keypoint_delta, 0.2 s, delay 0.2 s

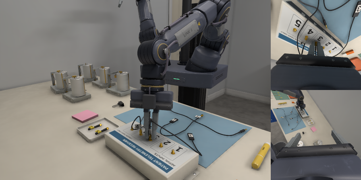R -127 -125 1022, -11 59 -80, -90 -40 -17, 110. L 31 288 474, -7 97 -25, 96 0 -28, 8. Camera 346, -1 32 95, 100 4 0

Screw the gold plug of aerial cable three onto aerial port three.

R500500499500500501500500501 L521501479441500524478500552
